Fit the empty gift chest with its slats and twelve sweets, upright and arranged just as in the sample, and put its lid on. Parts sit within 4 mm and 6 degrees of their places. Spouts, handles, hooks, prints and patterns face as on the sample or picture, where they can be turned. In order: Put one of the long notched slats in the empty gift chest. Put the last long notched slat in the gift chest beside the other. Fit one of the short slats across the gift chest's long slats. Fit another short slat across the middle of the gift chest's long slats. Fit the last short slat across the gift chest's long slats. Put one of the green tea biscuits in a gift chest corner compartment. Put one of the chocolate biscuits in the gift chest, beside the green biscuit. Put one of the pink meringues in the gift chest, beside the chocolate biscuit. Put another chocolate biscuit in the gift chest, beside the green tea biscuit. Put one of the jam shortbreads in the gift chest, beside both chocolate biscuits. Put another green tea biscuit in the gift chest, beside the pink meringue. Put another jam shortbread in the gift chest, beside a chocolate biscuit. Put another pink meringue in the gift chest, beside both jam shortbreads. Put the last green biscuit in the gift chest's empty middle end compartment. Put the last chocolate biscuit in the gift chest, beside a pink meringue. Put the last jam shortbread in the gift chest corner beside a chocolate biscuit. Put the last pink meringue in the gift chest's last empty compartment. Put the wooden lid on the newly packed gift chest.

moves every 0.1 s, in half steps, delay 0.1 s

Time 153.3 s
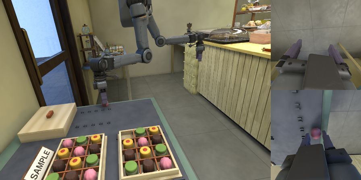C524 R443603457500600500470500595044e506553520 L640597637500600500487500401094e549546641

R500502500500500500497
hold
R500500500500500500497
R500500500
R500500500500500500497
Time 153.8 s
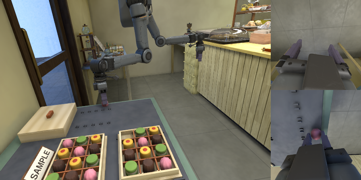C524 R443604457500600500470500595035e506553521 L640597637500600500487500401094e549546641

hold
R500500500500500500497
hold
R500496500
R500476500
R501452497
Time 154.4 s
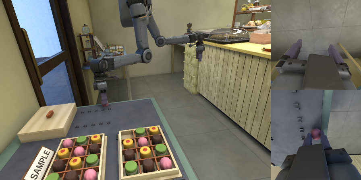C524 R443603457500600501470499595032e506553521 L640597637500600500487500401094e549546641

R507436484500496500500
R516432468500492500500
R530456439500488500500
R538484414500482500500
R544498403500478500500
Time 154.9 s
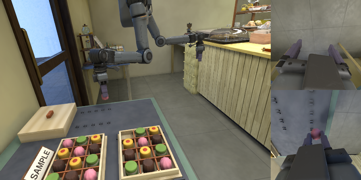C524 R448589447500600500463500593032e506553514 L640597637500600500487500401094e549546641

R545500402500478500500e478494450
R547502401499478498500
R547500401499478498500
R545500402500478500500
R544500403498478501500
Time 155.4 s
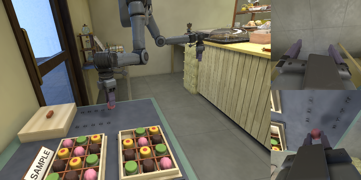C524 R461589420500600501444499583032e499551501 L640597637500600500487500401094e549546641

R545498402497478499500
R545498402499478498500
R547500401499478498500
R545500405499478498500
R541500414497478499500
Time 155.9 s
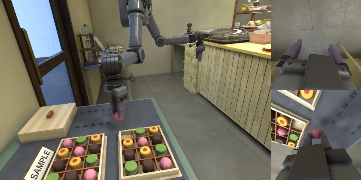C524 R473590393500600501428499569032e493544482 L640597637500600500487500401094e549546641

R534500427498480501500
R525510447500488500500
R516516463
R509512483
R502504496497500499500
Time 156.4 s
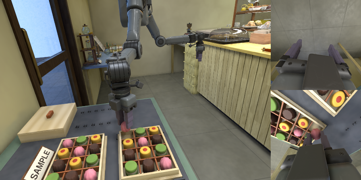C524 R480592378500600501420499561032e490534467 L640597636500600500487500401094e549546641

R500502500
hold
hold
hold
R501522502
R502544499
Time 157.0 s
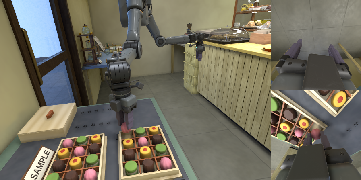C524 R481592378500600500420500561032e490534467 L640597637500600500487500401094e549546641

R500544500
R500532500
R502520499
R500512500500500500516
hold
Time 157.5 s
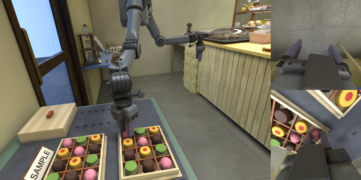C524 R481602378500600500420500561032e489533466 L640597637500600500487500401094e549546641

hold
hold
hold
hold
R500496500
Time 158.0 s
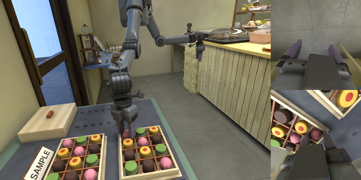C524 R481602378500600500420500561048e489533466 L640597637500600500487500401094e549546641

R500476500
R500450500
R495422503
R480410509500498500500
R449438525500488500500
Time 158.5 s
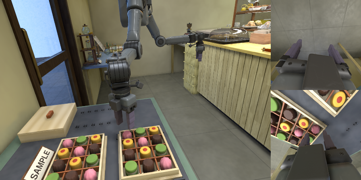C524 R480589378500600499420500560048e490534467 L640597637500600500487500401094e549546641

R420476537502480499497
R402498547503476501500
R399502549501476502500
R398500547500476500500e469502514
R398502547500476500497e466498508
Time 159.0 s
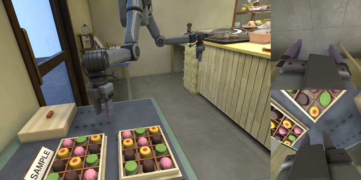C524 R457583389500600500410500544045e486537472 L640597637500600500487500401094e549546641

R398500547501476502500
R399502549501476502497
R401500548500478500500
R399500549500478500497
R398500547501476502500
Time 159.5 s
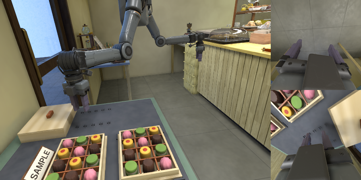C524 R429583402501600500403501523037e475536475 L640597637500600500487500401094e549546641

R400500546501476502500
R400500546500478500500
R400500546500478500500
R399500549501476502500e425462518
R402500547501476502500e430462522
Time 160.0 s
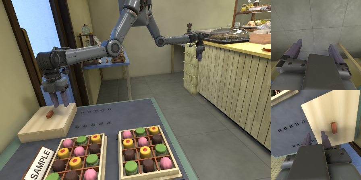C524 R401584415500600500400500500037e459531478 L640597637500600500487500401094e549546641

R415500540500480500500e456478521
R435500531498486501500e481494515
R466502517e493502508
R490502506501498502500e499502503
R500500500
